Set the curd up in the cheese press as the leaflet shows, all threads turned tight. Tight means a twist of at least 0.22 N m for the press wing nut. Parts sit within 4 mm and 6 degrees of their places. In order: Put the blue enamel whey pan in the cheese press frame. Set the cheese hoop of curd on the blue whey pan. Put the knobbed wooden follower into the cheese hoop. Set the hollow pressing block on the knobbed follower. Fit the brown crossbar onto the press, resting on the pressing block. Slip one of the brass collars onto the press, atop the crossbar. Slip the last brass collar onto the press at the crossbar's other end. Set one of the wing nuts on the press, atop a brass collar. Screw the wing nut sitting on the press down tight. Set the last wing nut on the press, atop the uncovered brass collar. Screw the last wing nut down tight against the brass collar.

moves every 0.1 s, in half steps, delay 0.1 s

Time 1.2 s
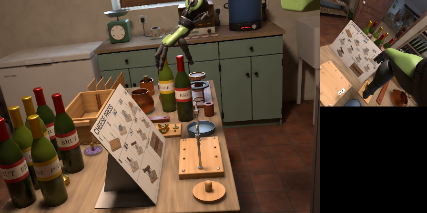C522 R507581553500600500403500477096t515488623i521606624m504606625r487607622e535470598

hold
Rt500499499i500502499
Rt500492497i500509496m500505498r500503499
Rt499485492i500515492m500512493r500509495
Rt500480487i500521486m500520486r500516490
Rt500483487i500518486m500515489r500517488
Rt499491492i500511489m500510492r500511491
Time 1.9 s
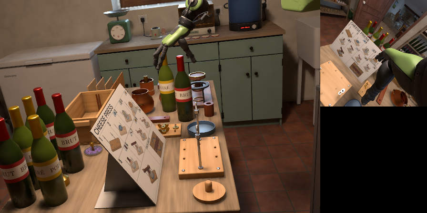C522 R507581553500600500403500477096t515469612i521625613m504624613r487622612e535470598

Rt500495495m500506495r500507494
Rt501498497r500505495
Rt501501500i500498501m500500499r500502499
R504506510499502499500t500505505i500494505m500494505r500495504
R510514524496504499500t500505505m500495505r500495504
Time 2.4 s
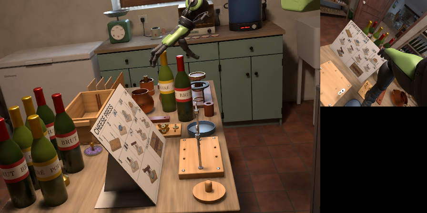C522 R507581554500600500403500477096t515464607i521628608m504629609r487629606e536471599

R518524539493506499500t500504504i500495504m500495504r500494504
R523534551492508500500t500503502i500496503m500496503r500497503
R526540553490510502500t500503502
R526542548489510503500t500503501r500499501
R525544543492512506500i500499501
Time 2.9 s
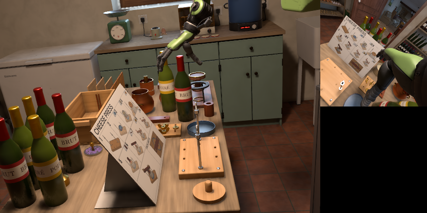C522 R513590565499600492401498485096t515471613i521621614m504622616r487622612e560492623

R523548542494514506500t500507504i500495503m500497501
R525552538494514506500t500500501i500499500m500499500
R525558535494516506500t500504502i500497501m500498501
R523562531496518507500t500497498i500503498m500502499
R523568525497518506500i500502499
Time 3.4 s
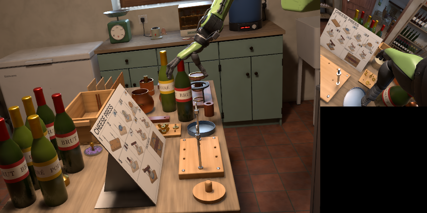C522 R519604576492599487400492498096t515476616i521618616m504620616r487622612e593522628

R521576518501520504500
R519586512503520503500i500501500
R517596505504518499500
R516606498508514494500
R511602491511510489500
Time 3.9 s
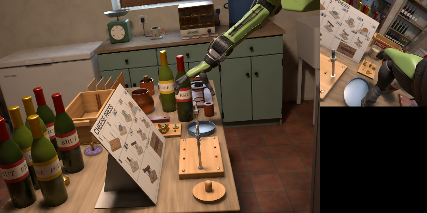C522 R525628580489599490402490515096t515473614i521621614m504622615r487622612e615554608

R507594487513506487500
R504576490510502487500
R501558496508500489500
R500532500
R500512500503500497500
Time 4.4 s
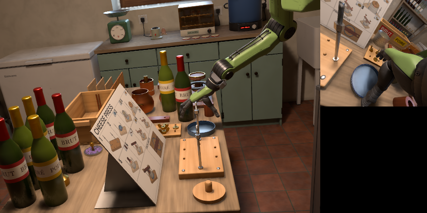C522 R527649577499600499402500518096t515473614i521621615m504622615r487622612e615568591

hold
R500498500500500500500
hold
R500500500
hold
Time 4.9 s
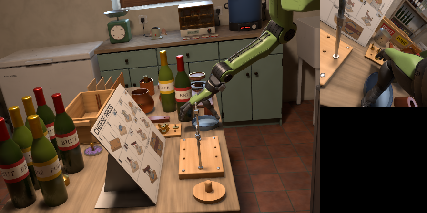C522 R527650578500600500402500518096t515473614i521621615m504622615r487622612e615568591

hold
R504500501
R521498515501494501500
R543498530501488504500
R564496546501482504500
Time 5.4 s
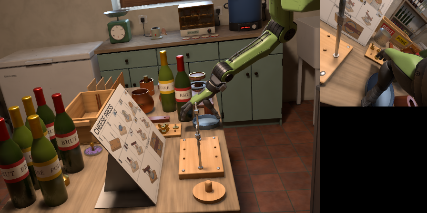C522 R531650581499600501401499514096t515473614i521621615m504622615r487622612e618565595

R577494555501478501500
R576492554500478500500
R567492546499478499500
R551492533500484497500
R537492522500488497500
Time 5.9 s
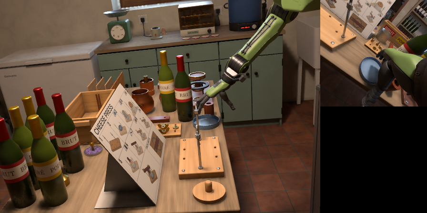C522 R549648593499600500400499495096t515473614i521621615m504622615r487622612e624548610

R520496511
hold
R500498500500500500500
hold
B500500501
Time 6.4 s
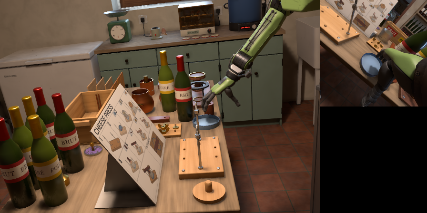C522 R552647595500600500400500491096t515473614i521621615m504622615r487622612e624545612

B500500511
B500500529
R497500497 B500500546
B500500554
B500500550
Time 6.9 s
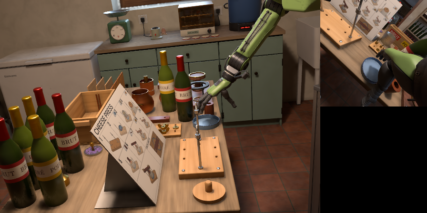C522 R544647587500600500402500482096t515473614i521621615m504622615r487622612e612546611

B500500537
B500500518
hold
R503500503
hold
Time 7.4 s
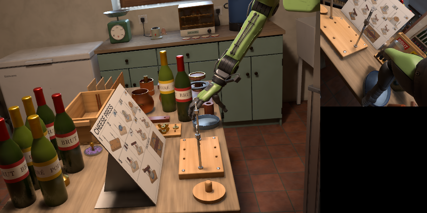C522 R537647580500600500404500472096t515473614i521621615m504622615r487622612e605545610

hold
hold
R493498518
R486498540
R484502548501504499500
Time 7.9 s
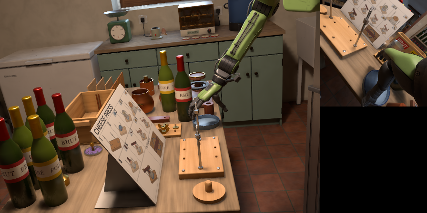C522 R536647583500600500404500473096t515473614i521621615m504622615r487622612e603544611

R484508546501506499500
R491512530500508500500
R496514513500510500500
R499510501
hold
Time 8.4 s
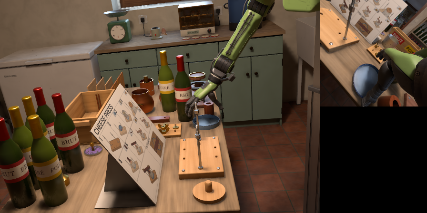C522 R534649591500600500402500479096t515473614i521621615m504622615r487622612e601545611

R501502499500500500500
hold
R500500500
hold
hold
R500516506500506500500
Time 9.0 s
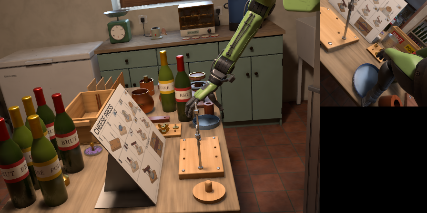C522 R534650591500600500402500480096t515473614i521621615m504622615r487622612e601545611

R502532510500514500500
R502538507500514500500
R500536503500512500500
R499528499500510500500
R499520499500508500500
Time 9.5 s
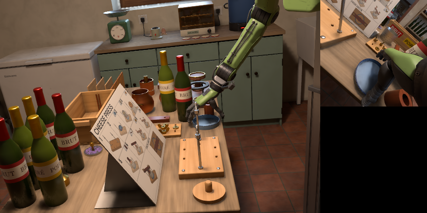C522 R534659592500600500400500491096t515473614i521621615m504622615r487622612e603553604

R499512501
hold
hold
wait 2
Rt500505504i500495504m500496504r500495504
hold
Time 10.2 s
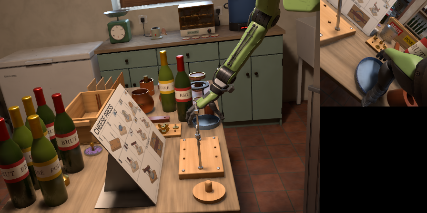C522 R534660593500600500400500492096t515474615i521620615m504621616r487621613e603555603

Ri500494504m500495504r500495504
Rt500502501i500493504m500494504r500494504
Rt500502500i500493503m500494503r500494503
Rt500498498i500494503m500494503r500493503
Rt500496497i501500500m500494503r500494503
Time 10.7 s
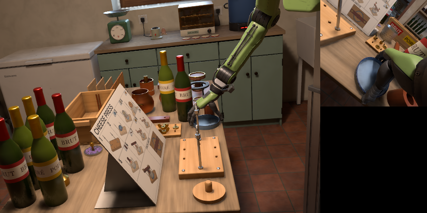C522 R534660593500600500400500492096t515477617i521611621m504612622r488611619e603555603

R501500499i500501500m500495503
Rm500495502r500496502
Rt500503502i500498501m500499500
Rt500511505i500493502m500497500
Rt500518507i500489503m500495500
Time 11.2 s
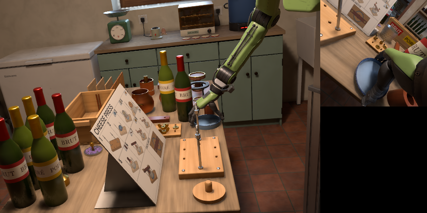C522 R534660593500600500400500492096t516478618i521609622m504609624r488606622e603555603

Rt500517506i499489503m500492501r500497501
Rt499514504m500490501r500495501
Rt499512503m500489501
Rt498512503i500488504
Rt497511503m501488502r501494501
hold
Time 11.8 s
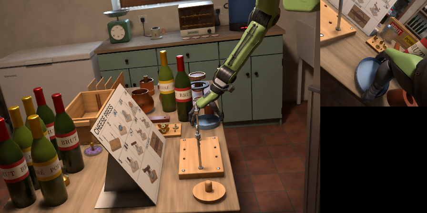C522 R535660593500600500400500492096t516480619i521609622m503609624r487606622e603554603

hold
R497490500501496501500
R497476500501490501500t497511502
R497466497501486501500
R501462487503482500500t496510502r500494502
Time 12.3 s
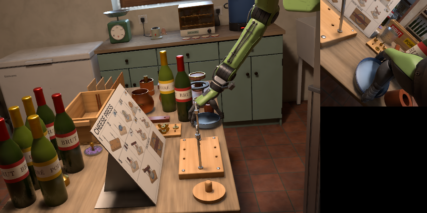C522 R534654592500600501401500484096t516480619i522609622m504609624r488606621e603550607

R516464457506478500500
R533468426504474499500
R541472409500478500500t496509502
R544478406497484500500
R547482406496490501500
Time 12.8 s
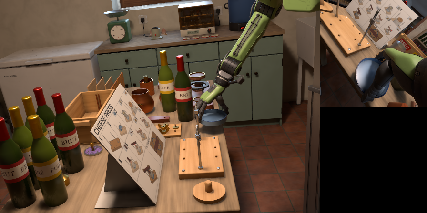C522 R542648573500600503406500467096t516479619i521609622m504609624r487605622e610548607

R547484406494496500500
R542488405496500499500
R537492402496504499500
R518494401496506499500
R497496400496508499500
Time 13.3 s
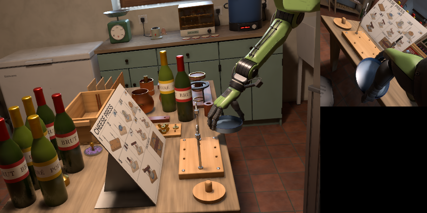C522 R551645546500600499405500467096t516479619i521608622m504608624r487605622e626558589

R469496406496506499500
R445494413496504501500
R430494426
R421494438497502503500
R419496452500500503500
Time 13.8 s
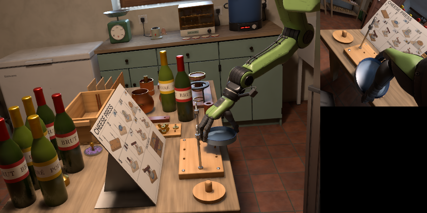C522 R533644523499600496404497471096t516479619i521608622m504608624r487605622e620573567

R425500469503498503500
R443508484506498500500
R465516493506500497500m502488502r501495501
R484512499503500497500
R494502500
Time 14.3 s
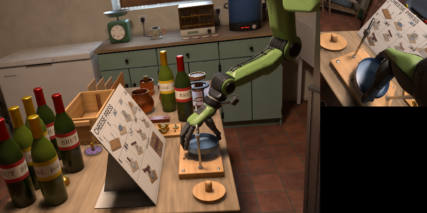C522 R522647520500600500405500470096t516479619i522608622m504608625r488605622e608579560

hold
hold
hold
R493514502499504499500
R487528502497508497500
R489532500497506497500
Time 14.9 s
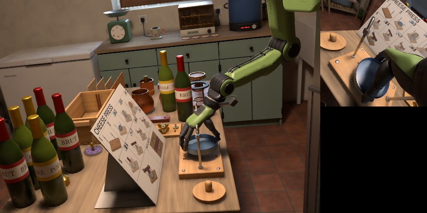C522 R520650520501600499404501473096t515479619i522608622m505608625r488605622e606579560

R497526500
R500514500
R500504500
hold
hold
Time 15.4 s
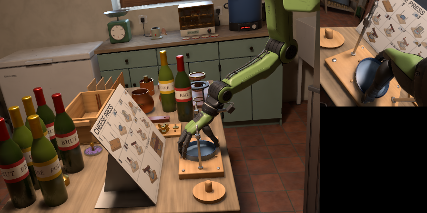C522 R520653520501600498404500474096t516479619i522608622m505608625r488605622e604580559

hold
Rt500505502i499495502m500494501r500497501
Rt500501500i500500501m500500501r500500501
Rt500499499i500501499m500501499r500502499
Rt499497498i500502498m500503498r500503498
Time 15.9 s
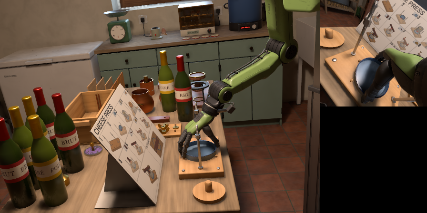C522 R520653520501600498404500473096t516478618i522611622m504609625r488606622e604580559

Rt503496498i500505497m500504497r500503498
Rt502494496i500508494m500511493r500512492
Rt498494495i499512491m500510493r500510494
Rt496499498i499511491r500509494
Rt498501500i500504496r500506497
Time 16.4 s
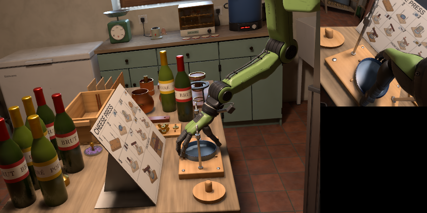C522 R520654521501600498404501474096t515470613i521622614m504621617r488618614e604580559

Rt500502501i500499500
Rr500502499
hold
R500490500
R500476500
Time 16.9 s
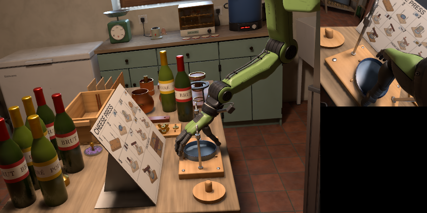C522 R520653520501600498404501474096t515472614i521621614m504622616r488622612e604580559

R500458500
R497440497501500499500
R484430485
R461430468503498500500
R446434453501496501500
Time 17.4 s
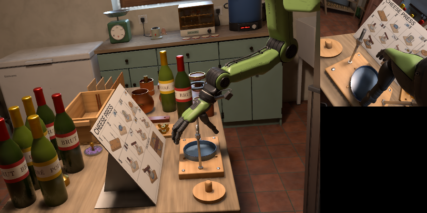C522 R516637517502600499404501473096t515472614i521621614m504622616r488622612e603580559

R437438444499496501500
R435438443499496501500
R436438446499494501500
R438436446
R438434446499494501500
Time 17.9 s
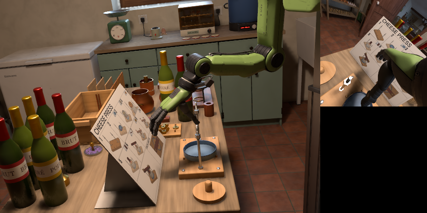C522 R498620503500600498405500469096t515472614i521621614m504622616r488622612e585583544

R438434449499494501500
R440432450500494500500
R443428453500492500500
R444426454501492501500
R447428457501492501500
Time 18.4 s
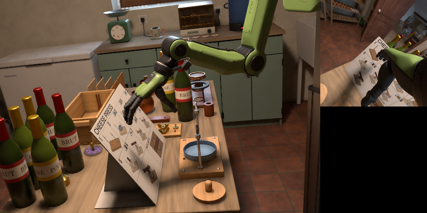C522 R480598488500600499408500462096t515472614i521621614m504622616r488622612e565578530

R453434463501492501500
R460446469500494500500
R471460478501496499500
R484474488
R494490494
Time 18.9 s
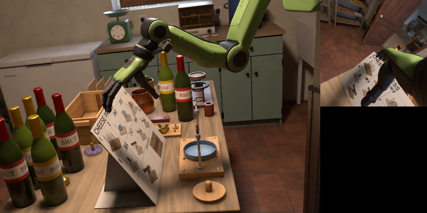C522 R472587482501600500409501458096t515472614i521621614m504622616r488622612e551571522

hold
R500500500
hold
B496500499
B485500497
B471500493
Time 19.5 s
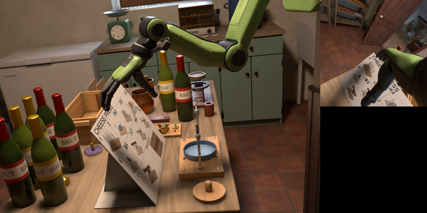C522 R472587483501600500409501458096t515472614i521621614m504622616r488622612e554571523

B458500489
B448501486
B444501485
B445501487
B451501489
